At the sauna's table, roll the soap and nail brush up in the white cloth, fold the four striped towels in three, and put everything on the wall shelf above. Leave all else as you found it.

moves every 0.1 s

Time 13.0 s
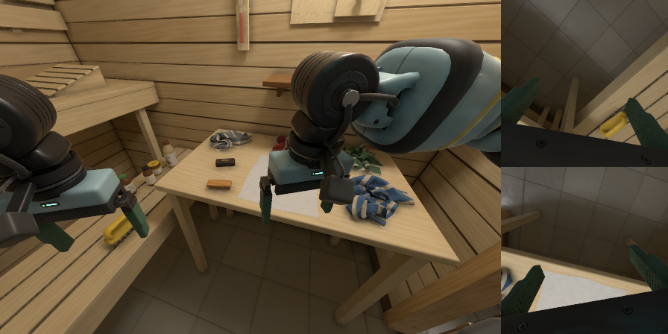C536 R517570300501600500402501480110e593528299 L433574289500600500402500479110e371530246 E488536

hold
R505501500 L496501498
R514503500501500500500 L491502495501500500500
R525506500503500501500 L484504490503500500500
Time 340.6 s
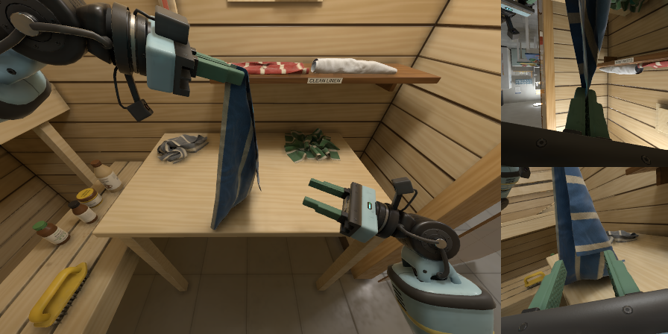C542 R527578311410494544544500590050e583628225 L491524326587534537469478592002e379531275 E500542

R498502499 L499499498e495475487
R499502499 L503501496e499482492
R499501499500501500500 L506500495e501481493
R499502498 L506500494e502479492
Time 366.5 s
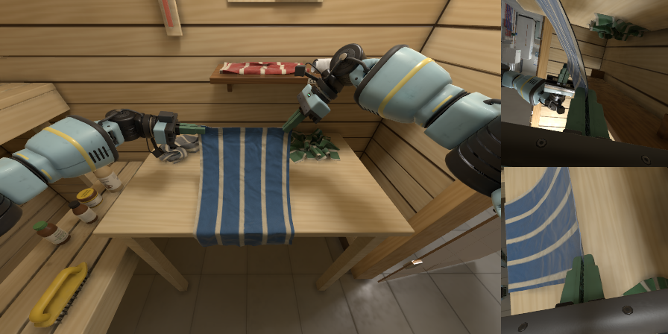C542 R522572366442582506500493600002e584538293 L460572366597517517483500599002e387558282 E500542

hold
hold
hold
hold
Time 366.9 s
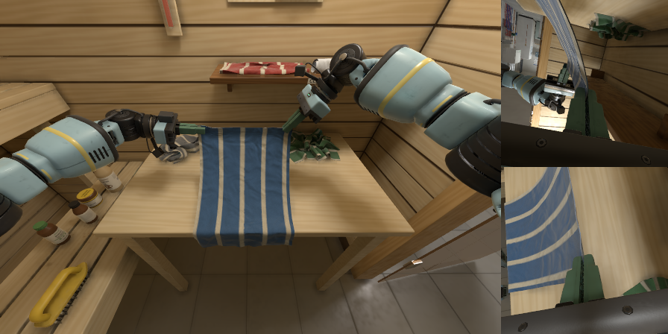C542 R522572366442582506500493600002e584538293 L460572366597517517483500599002e387558282 E500542

hold
hold
hold
hold
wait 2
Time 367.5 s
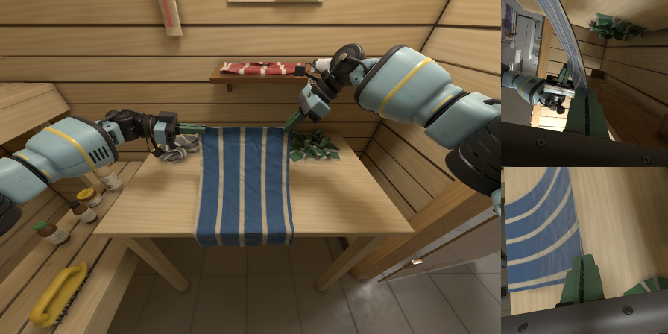C542 R522572366442582506500493600002e584538293 L460572366597517517483500599002e387558282 E500542

R500505501503501499500 L500505500502500501500
R500510501505501499500 L500511500504500501500
R501516500507500499500 L501516500506501501500
R501519500509500499500 L501519499508501501500
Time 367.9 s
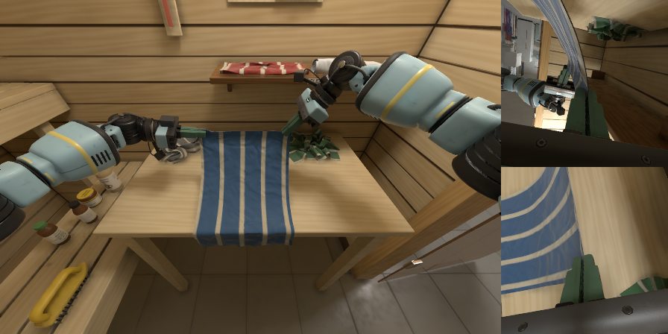C542 R522575366443582511501487599002e588540292 L460575366597517517484494598002e387561282 E500542

R501520499509500499500 L500520498509501502500
R500518497509500499500e519505491 L500518498509501502500
R500514496511501499500 L500515497510502502500
R501512494512501499500 L500513495511502502500
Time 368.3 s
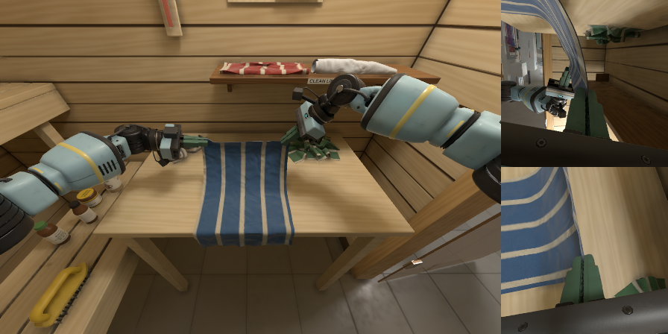C542 R522583365445580523501473596002e596543288 L461583365597517517486480597002e387565281 E500542

R501511489512500499500 L500510489512502503500
R500509484513500499500 L500509483513502503500
R500508479513500499500 L499508479513502503500
R500507477513501499500 L499508476513502503500
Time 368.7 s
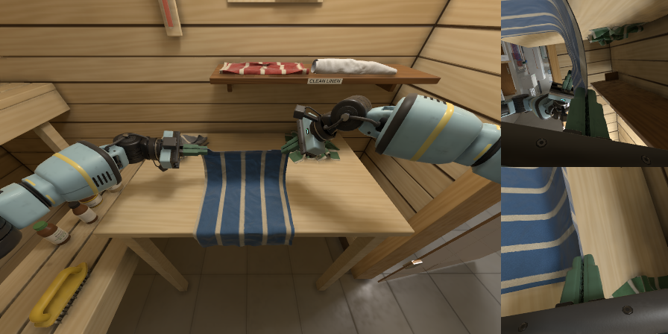C542 R522588358446575538500455589002e606544282 L461588358597518518490462592002e382568276 E500542

R501507477513501499500 L500507476513502502500
R500507478513500499500 L500508477513502502500
R500509480512500500500 L500509480512502502500
R500510482511500500500e513506489 L500509482510502502500e489502488
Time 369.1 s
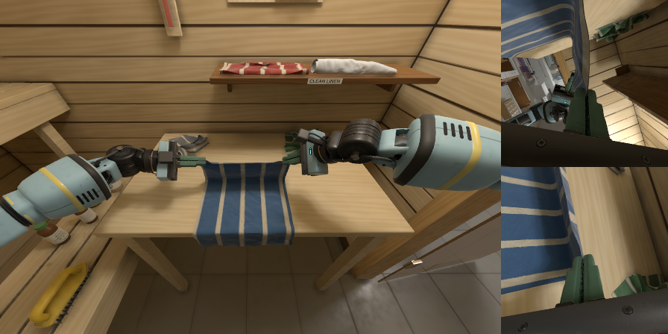C542 R522591349446567552501439579002e615545276 L461591349597518519494445583002e375571269 E500542

R501510483510500500500 L500510482509502502500
R501510483510500499500 L500510482509501502500
R500511483510500499500 L500511483509501501500
R500511484510500500500 L499511484509501501500
